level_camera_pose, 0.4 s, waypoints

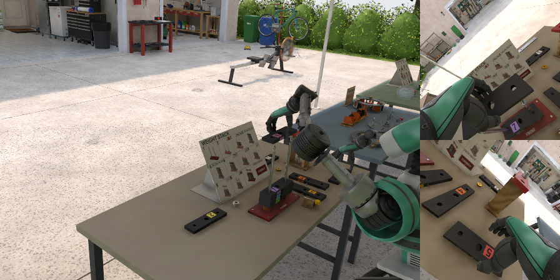R 746 838 1844, -2 100 -2, -84 0 54, 75, tips 15 2 125, 21 92 126, 4 93 126, -12 93 122, -28 94 107. L 331 562 1544, 3 100 1, 71 -1 -70, 50, tips 15 -13 125, 21 -79 125, 4 -78 125, -12 -77 122, -28 -75 109. Base. Camera 907, 2 37 93, 100 -5 0
R686709711498600498416500554075t500500500i500500500m500500500r500500500l500500500 L583640636503600501571499430050t500500500i500500500m500500500r500500500l500500500 B500500500

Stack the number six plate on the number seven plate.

R687709711498600498416500554075l500500501 L586645631502600503571500430035t502460489i499522495m500513497r500506499
